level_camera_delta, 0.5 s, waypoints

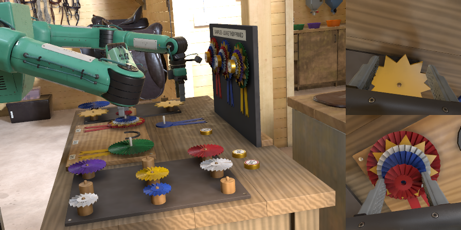R -206 333 1439, 0 100 0, -11 0 -99, 57. L 4 340 1644, 1 100 -1, 17 -1 -99, 77. Base. Camera 1281, -2 24 97, 100 8 0

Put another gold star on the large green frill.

R504502498500500500495 L499509499 B500500500
